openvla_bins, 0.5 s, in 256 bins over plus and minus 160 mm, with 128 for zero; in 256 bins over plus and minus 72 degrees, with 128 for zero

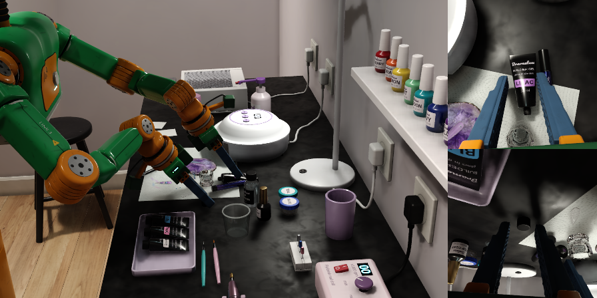R -42 105 1275, 56 62 55, -41 -38 83, 32. L 23 47 1371, 51 70 49, 30 38 -87, 36. Camera 1391, -4 -91 -41

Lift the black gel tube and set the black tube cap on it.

130 130 131 128 128 128 101 128 135 132 128 128 128 114
